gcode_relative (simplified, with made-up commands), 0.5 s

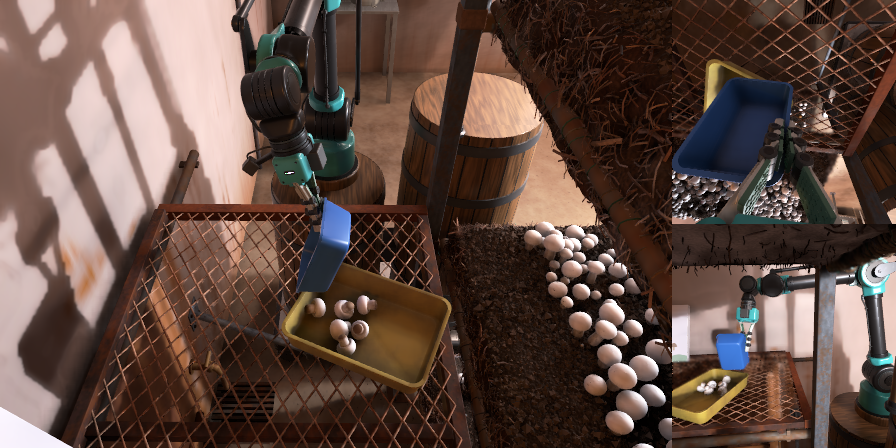R 213 564 1095, -27 11 -96, -19 -98 -5, 2. Camera 180 1212 1714, 0 -72 -70, -100 -1 0

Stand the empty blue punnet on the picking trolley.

G91 G1 X76.2 Y-76.1 Z-0.3 A-1.1 B-19.8 C1.3 S0.0
